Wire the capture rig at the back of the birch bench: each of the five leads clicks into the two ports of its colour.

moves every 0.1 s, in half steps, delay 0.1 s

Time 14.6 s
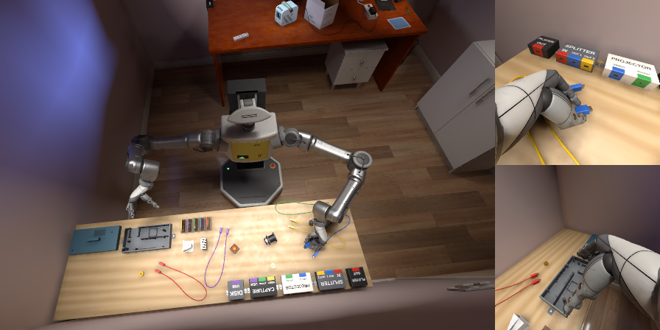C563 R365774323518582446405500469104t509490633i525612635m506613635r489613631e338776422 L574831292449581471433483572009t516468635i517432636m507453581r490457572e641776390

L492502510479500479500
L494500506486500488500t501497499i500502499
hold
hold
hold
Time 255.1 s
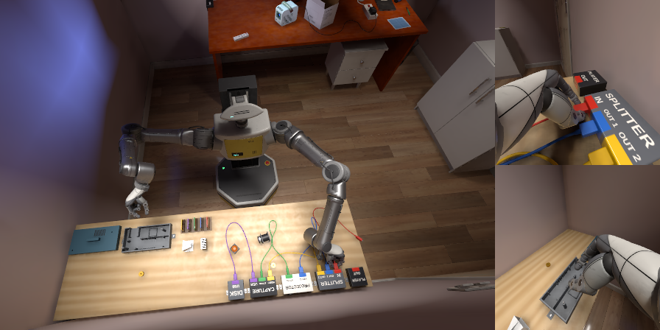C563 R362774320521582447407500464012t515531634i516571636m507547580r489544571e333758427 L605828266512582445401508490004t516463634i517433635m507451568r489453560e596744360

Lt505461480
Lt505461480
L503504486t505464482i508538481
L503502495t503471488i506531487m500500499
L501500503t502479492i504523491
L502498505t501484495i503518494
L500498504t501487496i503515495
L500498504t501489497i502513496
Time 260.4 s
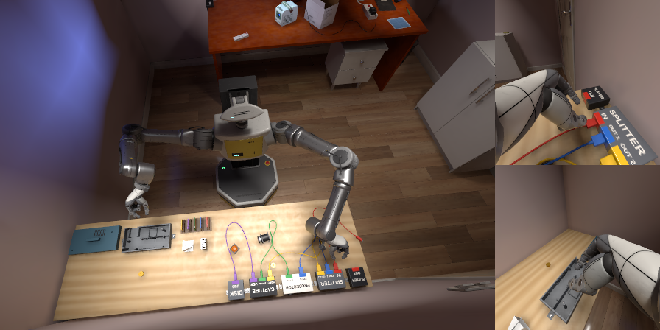C563 R362775319521582447407500464012t515531634i516571636m507547580r489544571e333758428 L605808274512582444401508491015t515472634i517427636m507453580r489457572e602730370

L536502534500484509500t501490498i501510497m500500498r500499498
L548502545498478512500t500498500i500502500m499500500r500499500
L556504551496472516500t500497499i501504499m500500499r500500499
L559506555494466519500t500493498i501508498m500500497r500500498e530502533
L560510556493462521500t499500500i500501500m500500501r500500501
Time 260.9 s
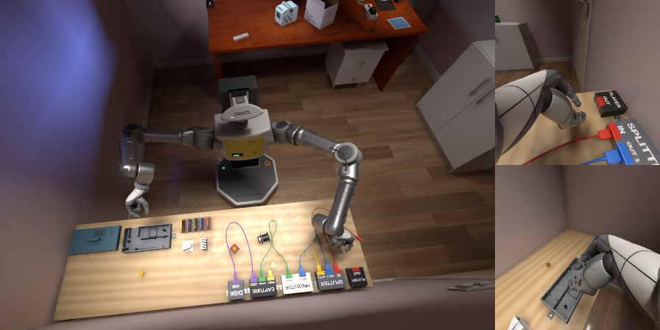C563 R362775319521582447407500464012t515531634i516571636m507547580r489544571e333758428 L615809283514582444403499475004t516465634i517435635m507453580r489456571e609730377

L559512555491462520500t499504502i499495502
L559518555491462520500m500500502
L557522554489462519500
L553528550489466517500
L545532543491470513500
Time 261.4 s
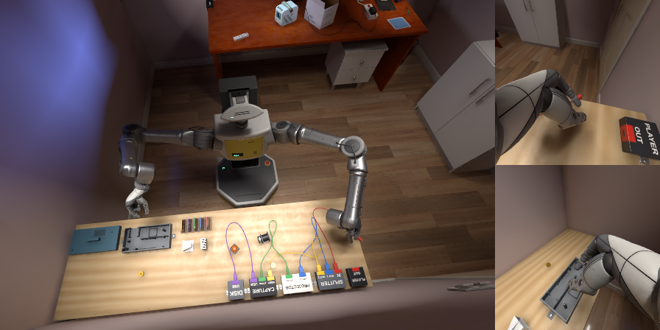C563 R362775319521582447407500464012t515531634i516571636m507547580r489544571e333758428 L630813298518580443420478444007t516466635i517433636m507453580r489456572e618733387

L534532534492478510500
L522528521494486506500
L513522514498490504500
L507514508499494502500
L503508504
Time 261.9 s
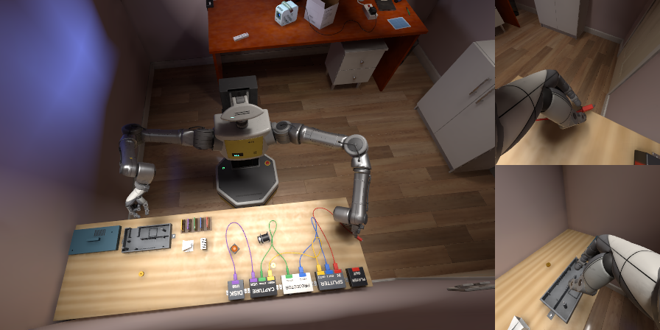C563 R362774319521582447407500464012t515531634i516571636m507547580r489544571e333758427 L639821305523578441434468432007t516467635i517433636m507453580r489456572e622737392

L501502503
hold
hold
hold
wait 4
L507500499500494500500
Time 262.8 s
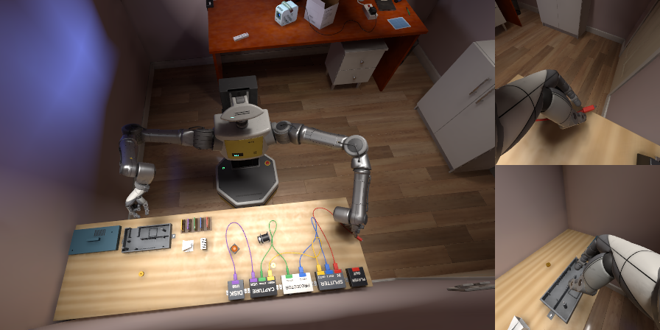C563 R362774319521582447407500464012t515531634i516571636m507547580r489544571e333758427 L639822306523578442435468431007t516467635i517433636m507453580r489456572e623738392

L517504498497488501500
L525510496497484501500
L527512497500482500500
L522516498500488500500
L514516499
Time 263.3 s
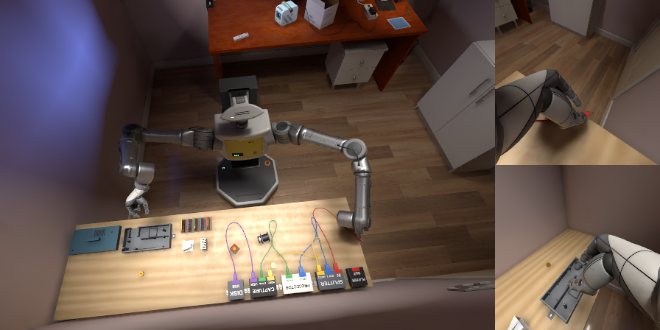C563 R362774319521582447407500464012t515531634i516571636m507547580r489544571e333758427 L644824305529577444443467425007t516467635i517433636m507453580r489456572e622740388

L508518502
L502518501
L496510495
L491502491
L488504489
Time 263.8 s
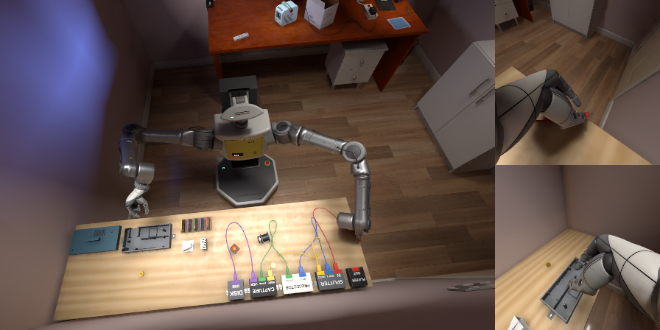C563 R362774319521582447407500464012t515531634i516571636m507547580r489544571e333758427 L645829304530577444444467424007t516466635i517433636m507453580r489456572e621743386

L488506489
L491506491t500499499
L495506493501500498500
L494504494505500496500
L492504493511500492500t501497499
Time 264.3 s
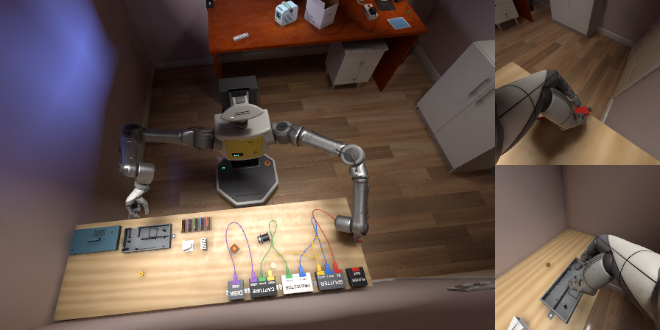C563 R362775319521582447407500464012t515531634i516571636m507547580r489544571e333758427 L643830301531577445444468424008t516468634i517433636m507453580r489456572e619744383

L492502493516500488500e468504455
L493502492520500484500
L493502492526500482500
L493504492526500482500i500501499
L496502495516500488500
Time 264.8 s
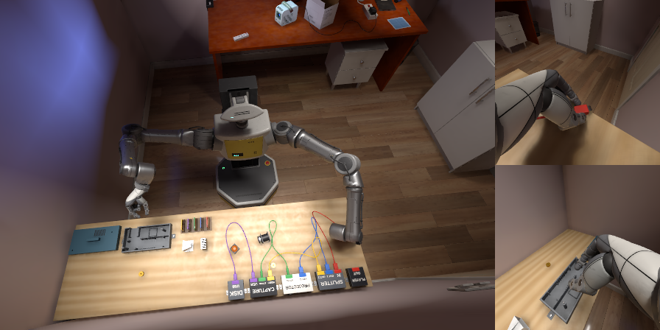C563 R362775319521582447407500464012t515531634i516571636m507547580r489544571e333758427 L641831299541582459441490420008t516467634i517432636m507453580r489456572e612745372

L498500499506500494500
L501500503t500499500
Lt500495499i500506499m500500498r500500498
Lt500495499m500500496r500500497
Lt500495499r500500497
